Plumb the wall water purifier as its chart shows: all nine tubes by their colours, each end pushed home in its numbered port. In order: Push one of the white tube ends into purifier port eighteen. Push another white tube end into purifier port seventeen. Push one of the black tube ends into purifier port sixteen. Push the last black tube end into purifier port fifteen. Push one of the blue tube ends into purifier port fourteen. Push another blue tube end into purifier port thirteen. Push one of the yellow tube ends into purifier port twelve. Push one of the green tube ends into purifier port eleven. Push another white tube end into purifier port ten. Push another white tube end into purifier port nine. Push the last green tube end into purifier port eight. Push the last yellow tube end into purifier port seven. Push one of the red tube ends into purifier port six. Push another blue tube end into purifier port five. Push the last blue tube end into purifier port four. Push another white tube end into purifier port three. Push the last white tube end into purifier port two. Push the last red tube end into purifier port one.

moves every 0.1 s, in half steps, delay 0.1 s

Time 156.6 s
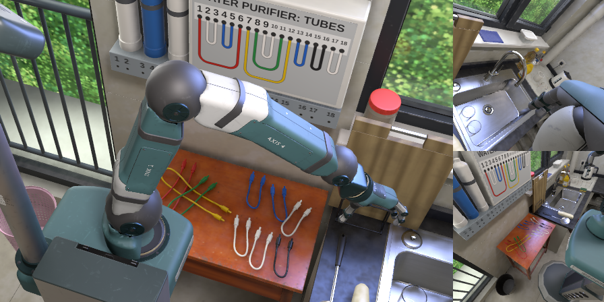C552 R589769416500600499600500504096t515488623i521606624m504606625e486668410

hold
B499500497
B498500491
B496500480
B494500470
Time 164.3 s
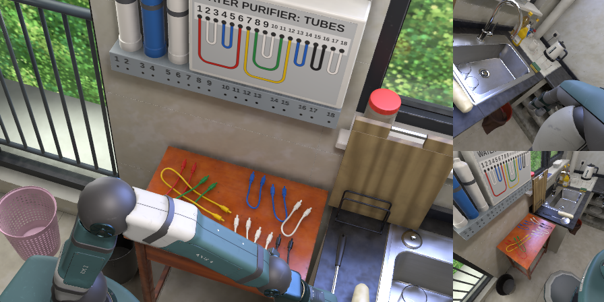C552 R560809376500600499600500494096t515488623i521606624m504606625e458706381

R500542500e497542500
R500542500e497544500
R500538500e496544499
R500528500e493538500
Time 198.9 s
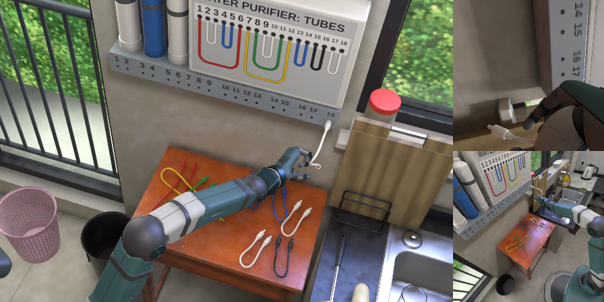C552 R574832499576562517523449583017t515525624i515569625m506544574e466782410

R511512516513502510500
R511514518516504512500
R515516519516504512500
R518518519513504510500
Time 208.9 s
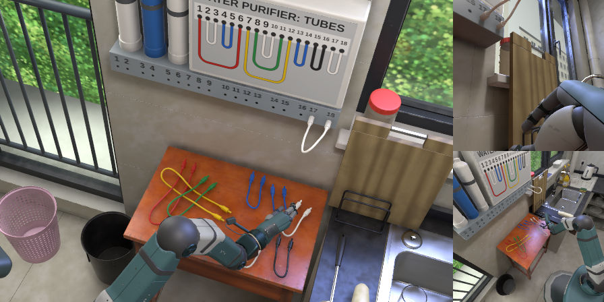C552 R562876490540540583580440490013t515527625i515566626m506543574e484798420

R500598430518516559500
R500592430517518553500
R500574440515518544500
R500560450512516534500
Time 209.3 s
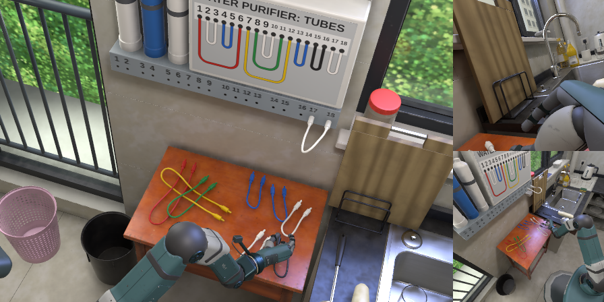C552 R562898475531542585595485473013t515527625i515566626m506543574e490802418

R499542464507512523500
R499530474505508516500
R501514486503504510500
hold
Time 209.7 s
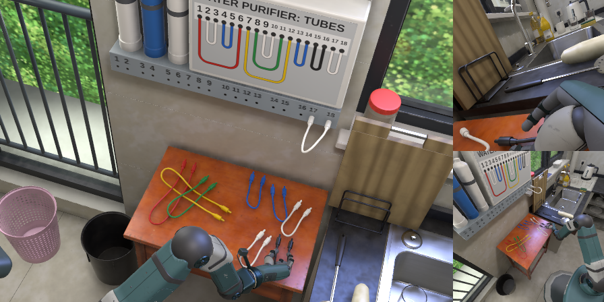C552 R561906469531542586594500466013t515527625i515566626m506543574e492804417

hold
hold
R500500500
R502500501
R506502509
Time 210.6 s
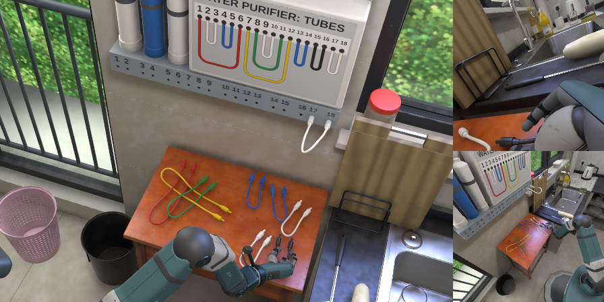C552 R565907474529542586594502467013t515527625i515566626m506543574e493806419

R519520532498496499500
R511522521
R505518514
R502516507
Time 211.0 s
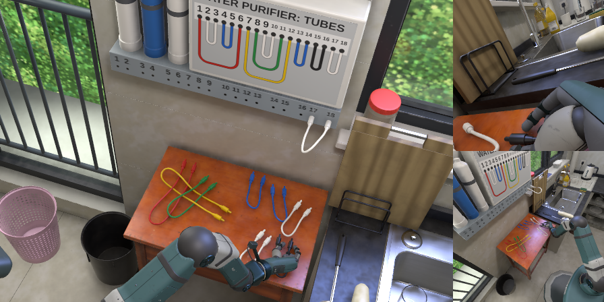C552 R568911479527542586595502469013t515527625i515566626m506543574e495810421

R502510507
R502508504500500500500
hold
hold
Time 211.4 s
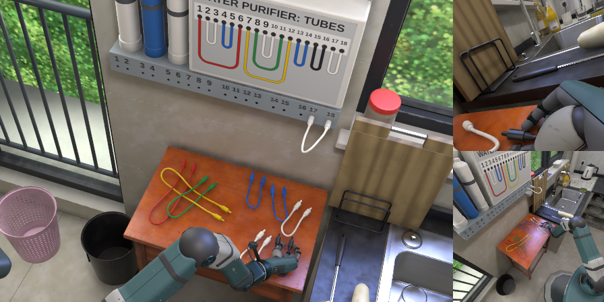C552 R569912479527542587595501469012t516527625i516565626m506543574e496813422

Rt499501500i499501500m500501501
Rt499505500i499495500
Ri500495500
Rt499506500i500494500
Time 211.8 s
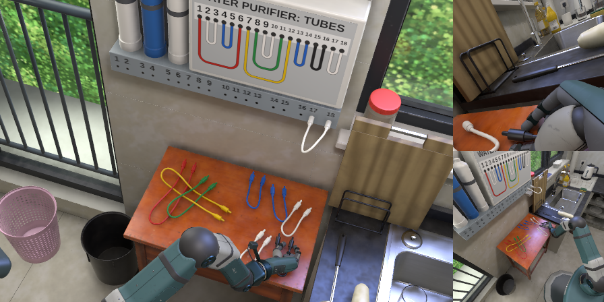C552 R569912479528542587595501469010t515529625i515564626m506544574e496813422

Rt500505500i501493500
Rt500505499i500498499
Rt499506499
Rt500507498i501491497m500500499
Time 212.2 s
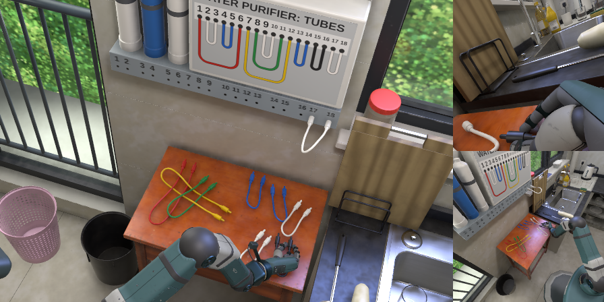C552 R569912479528542587595501469004t516534625i516561626m506544574e496813422

Rt500512496i502484496m500500497
Rt501516494i503480493
Rm500500497
Ri502482493m500500497
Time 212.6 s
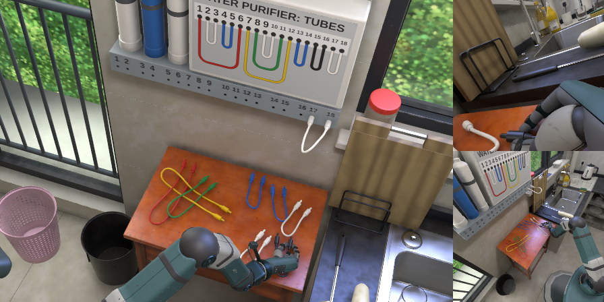C552 R569912480527542587595501469002t517535624i517559626m506544571e496813422

Rm500500497
R497502500500500503500m500500497
R497496500
R497488500m500500497
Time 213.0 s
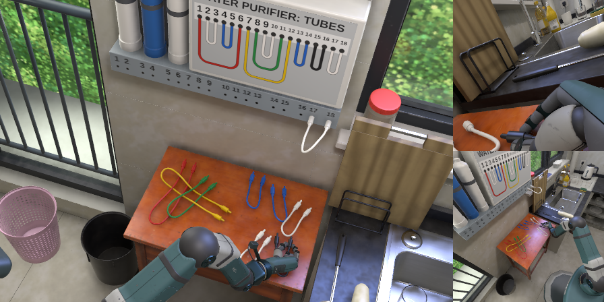C552 R569912480527542587595502469002t516535624i516559626m506544568e496813422

R500478500502500501500t500514496i502485495m500500497
R500476500t500509497i502490497m500500497
R500476500t500507498i502491498m500500497
R500482500t500508498
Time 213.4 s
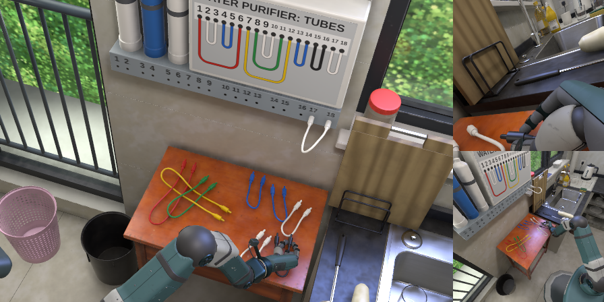C552 R568908480527541587595503469003t516534625i516559626m507544565e494810421

Ri501491497
hold
hold
hold
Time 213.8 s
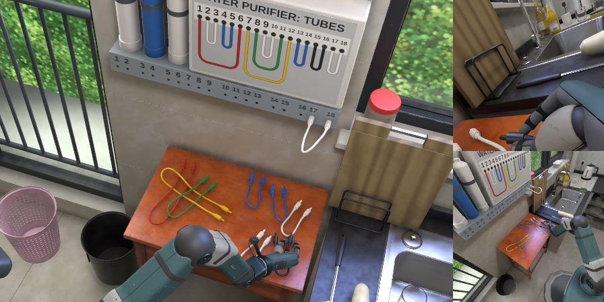C552 R568906480527541587595503469003t515533625i516558626m507544563e493808421

R498498499t502512496i502489496
R500494500501500498500t502513496
R500488500m500501499
R499482502501498496500i502488496
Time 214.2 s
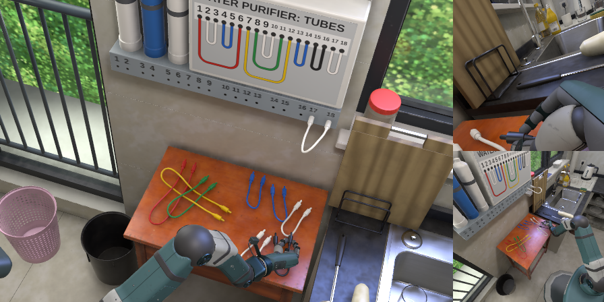C552 R568905480527541587595502469003t515534625i516558626m507544563e493808421

R497470500496498492500
R496458502495496486500
R495442504493494482500
R492432507493492477500
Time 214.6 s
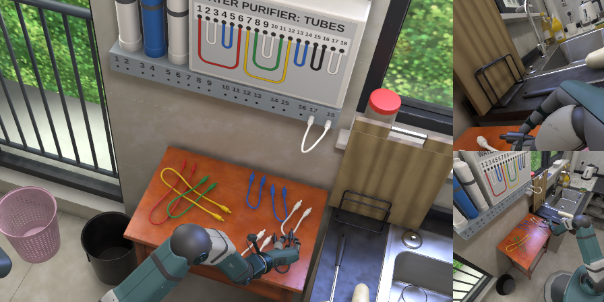C552 R568899480528541587596495471003t515534625i516558626m507545563e491804419

R490420510490492470500
R488414513488490463500
R484408515485490456500
R481404518483490452500
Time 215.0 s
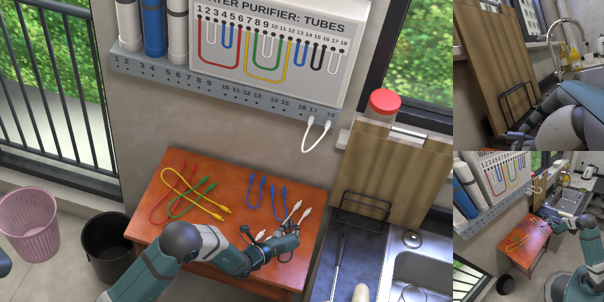C552 R566882482532542585593472478003t515534625i516558626m507545563e485797417

R480404523483492447500
R479404527484494442500
R478408529482496438500t502515495i502486495
R479410531482498438500t502517494i502484494
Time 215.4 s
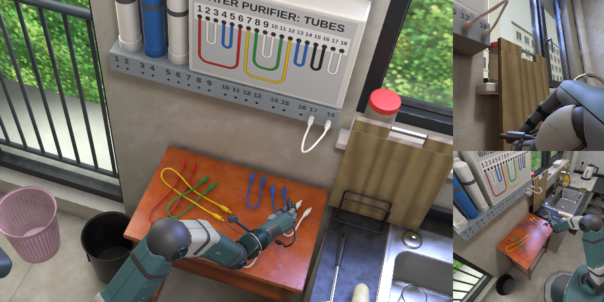C552 R562860487546538581573432491003t515534625i516558626m507545563e478790414

R479412534483502437500t503519493i503482493
R483412540486506436500t503521492i504479492
R485412544487508438500t503523491i504477490
R488412546489512439500t503524491i500476489
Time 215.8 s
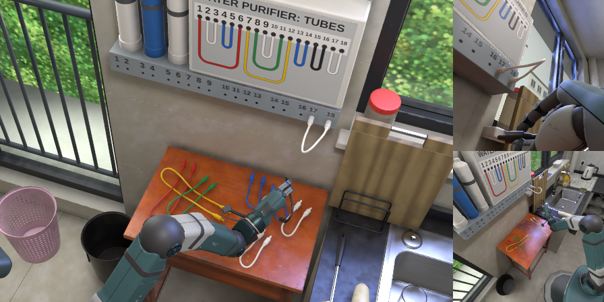C552 R559841494562524575536407499001t514535624i524556626m507545563e475789416

R494412548491514443500t504523491
R497416550493514450500
R500420550495514456500t505521492i503479491
R503428550499512462500t505519494i503482493
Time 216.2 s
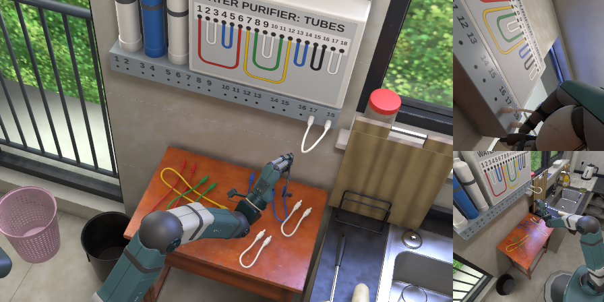C552 R559825502574505567504400504002t512534624i516557626m507545563e474790419

R505438546499512469500t505521493i504480492
R505448544500510477500t504524491i504478490
R505458536500506483500i501477489
R505468529501504488500t505524490i498477489
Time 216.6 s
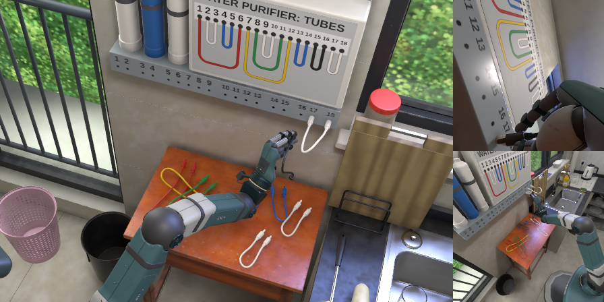C552 R561812511578490561484401505001t511535624i521556626m507545563e475793423

R504480521500502493500t507524491
R502486514501502496500t506518494i502482493
R501492508t506512497i501489496
R502496507
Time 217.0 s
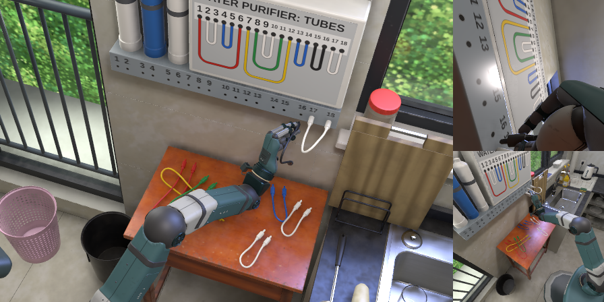C552 R562808515579486560479402505002t511534624i516557626m507545563e476795425

R500500503500500500500t504513497i502488496
Rt502513496
hold
hold
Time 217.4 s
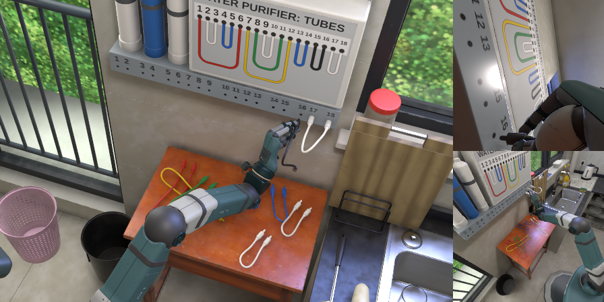C552 R562807516579486560479402505003t513533625i516557626m507545563e476796426

hold
hold
Rt500513496
hold
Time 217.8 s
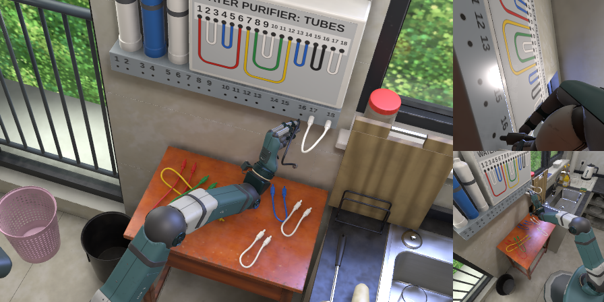C552 R562807515579486560479402505003t513533625i516557626m507545563e476796426

hold
hold
hold
hold
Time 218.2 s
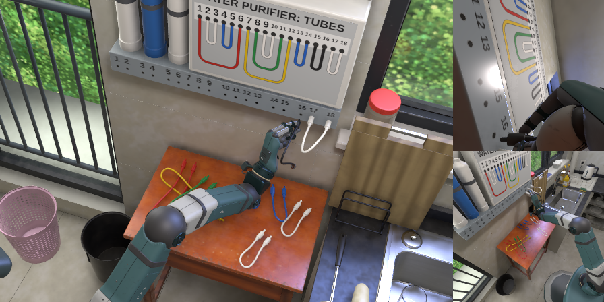C552 R562807515579486560479402505003t512533624i516557626m507545563e476796426

hold
hold
hold
hold
R500500503504500498500
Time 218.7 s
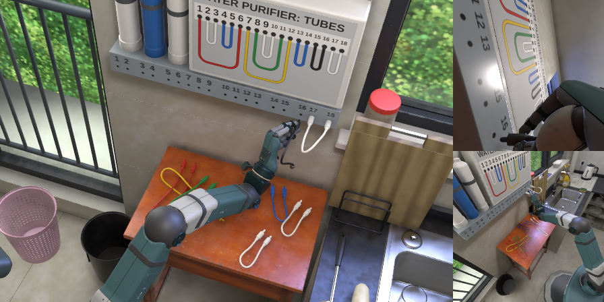C552 R562807515579486560479402505003t512533624i516557626m507545563e476796426

R501500506505498496500
R503500510509498494500
R504498511510496493500
R504502508510498493500
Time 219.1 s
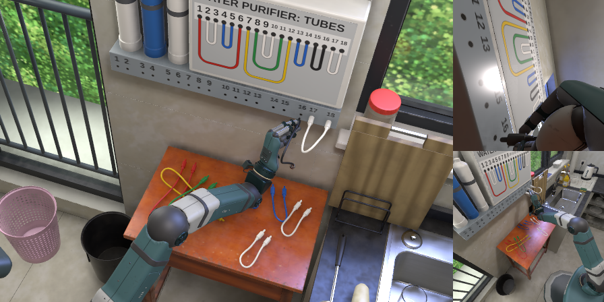C552 R563807517577480560475403500003t512533624i516557626m507545563e478799428

R502502507508498493500
Rt500513496i502487495
hold
R500500500500500500500
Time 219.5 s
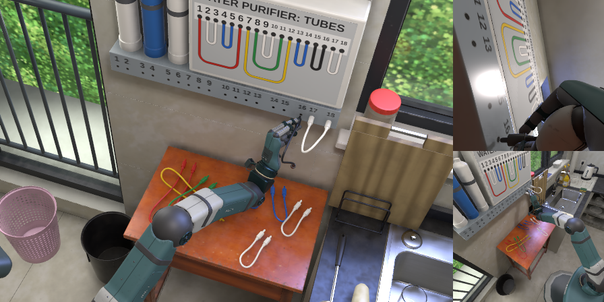C552 R563807518576476560473404496003t511533624i516557626m507545563e480802430

hold
R500500500
hold
hold
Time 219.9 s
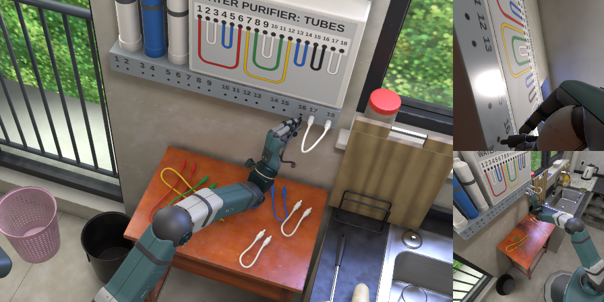C552 R563807518576476560473404496003t509534624i516557625m507545563e480802430

hold
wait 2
Rt504513497i502488496
R500500500503498500500
R500500500506496499500
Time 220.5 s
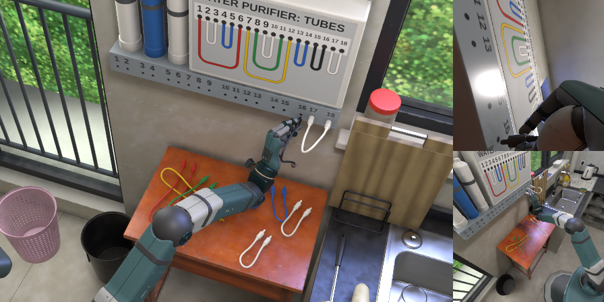C552 R563807518576476560473404496003t509533624i516557625m507545563e480802430

R500502503508496496500
R500502503511496496500
R501502506509496494500
R503500510
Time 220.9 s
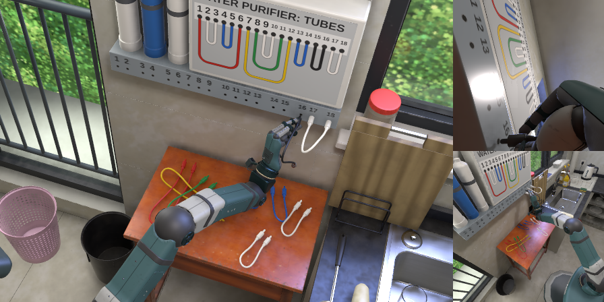C552 R563807518574471561471405490003t510533625i516557626m507545563e481805431

R503500512
R503502512
R503502510t503514495i502486495
R501502508
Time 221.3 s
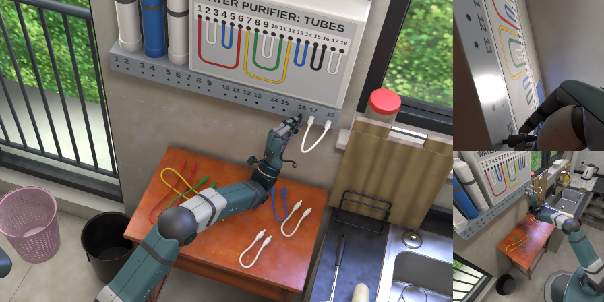C552 R563807520573468561469406488003t510534625i516557626m507545563e483807433

Rt504516495i503484494
Rt505518495i503482493
Rt508520493i504480492
Rt508523492i504478491
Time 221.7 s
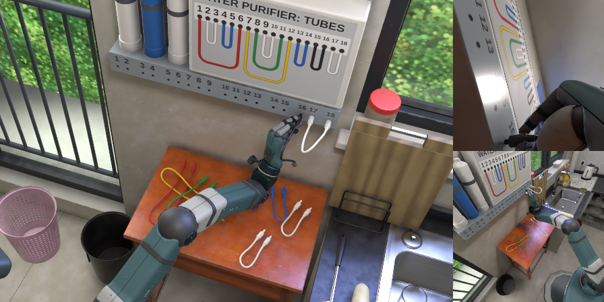C552 R563807521573468561469406488002t509534624i516557626m507545563e483808433

Rt508524491i503476489
hold
hold
Rt509525491
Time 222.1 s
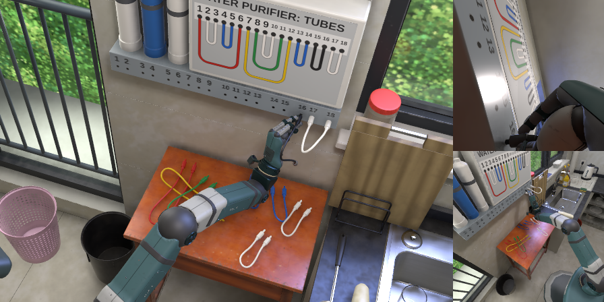C552 R563807521573468561469406488001t508535624i516556626m507545563e483808433

hold
hold
hold
R505500506502498501500t510534485i506468483
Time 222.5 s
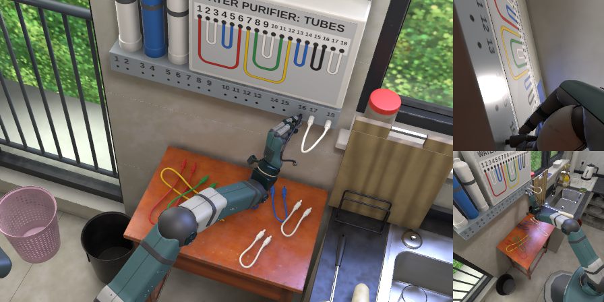C552 R563808521573468561469406488001t508534624i516556626m507545563e483808433

R508500509t511536483i507466481
R509502514
R508506516
R508508516
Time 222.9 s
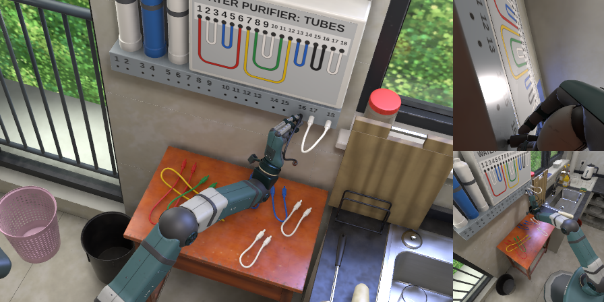C552 R564807522572468561469406487000t507536623i517556626m507545563e483809434

R510510517
R512510517499500502500
R512510517
hold
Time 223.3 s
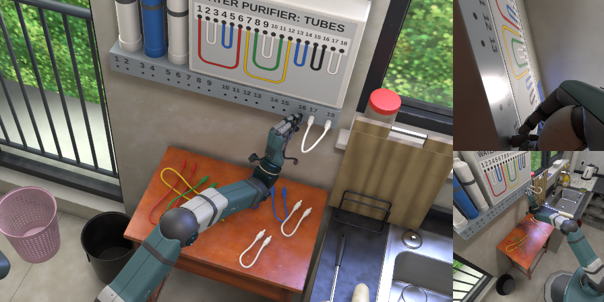C552 R564807523572467561469406486000t506537623i517557626m507545563e484811435

Rt515533484
R509510512
hold
hold
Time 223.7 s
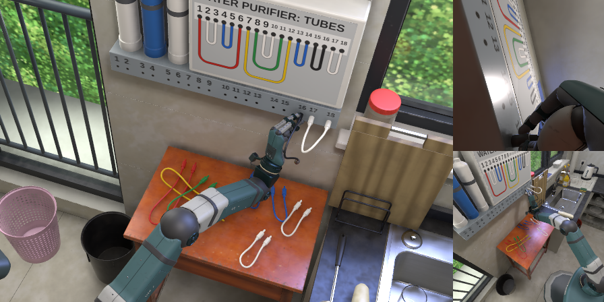C552 R565808523572467561469406486000t506537623i517557626m507545563e484812435

hold
R508508509
R506508502
R504508495t512526490i504473487
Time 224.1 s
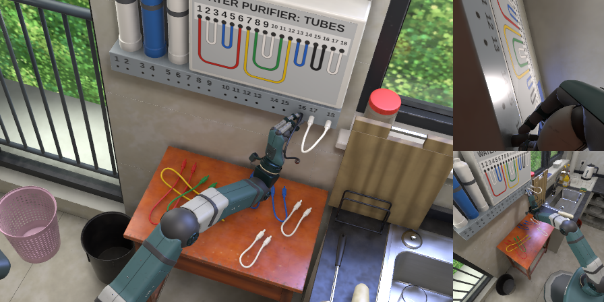C552 R565808523572467561469406486000t506537623i517557626m507545563e484812435

R504508495t504509498i501490497
Rt499499500i500501500
Rt498498499i499503499
Rt499495499i500504499
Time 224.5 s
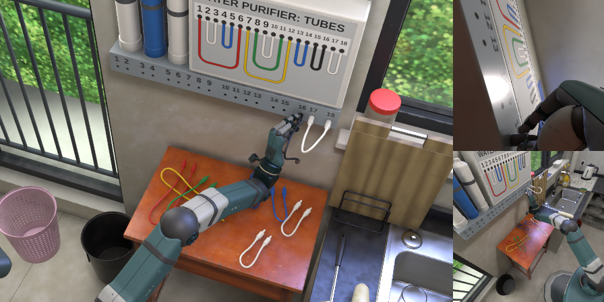C552 R565808523572468562469406486002t507536624i517559627m507545563e484811435

Rt504491501i499507499m500499505
Rt506493501m500499504
R500500497t506496501i498505499m500498507
R497500498t504498501i499501500m500498505
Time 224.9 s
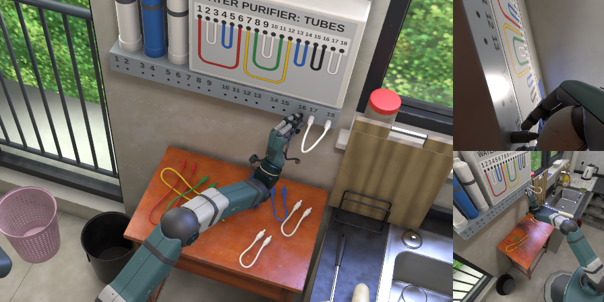C552 R565809523572468561470406487012t510528624i516567626m507544566e484811435

R490504490t503499500m500499504
R480510483t502498500m500499503
R469516471496500502500m500500502
R462520464488504506500i500501500m500500502
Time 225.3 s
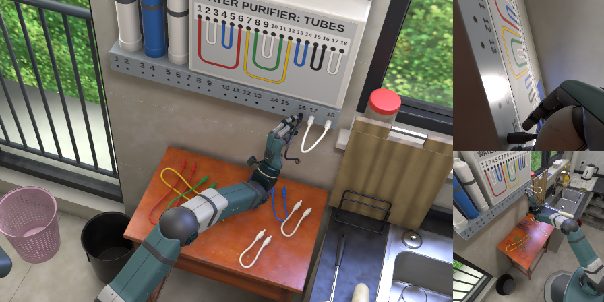C552 R563810521572468562470406487014t514526624i515568626m507542571e483809434

R468522466476510512500
R477524470462514517500m500501501
R487528478453516519500m499501501
R493528480446518522500
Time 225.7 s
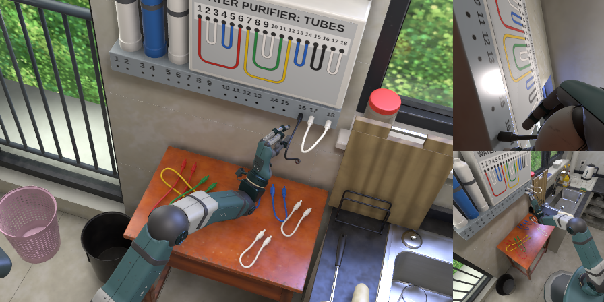C552 R557815514578484561477403504016t515525624i515569626m507542573e476797427

R496528482441516521500m500501501
R496528479439514521500
R496528479439510521500
R496528482440508520500
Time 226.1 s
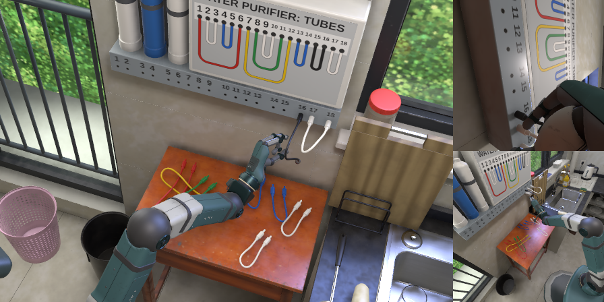C552 R556823509584523549496412548016t515525624i515570626m506544574e464783414

R496526485444506518500
R498524486450502517500
R498518486459500514500
R498516489466500512500
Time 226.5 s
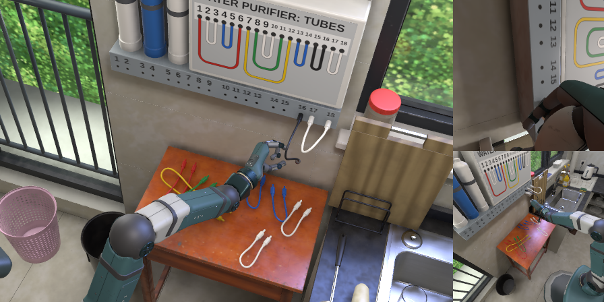C552 R555829506582546535506433574016t515525624i515569626m507544574e459779409

R499512494474500508500
R500508497482500507500
hold
R500500500497500500500
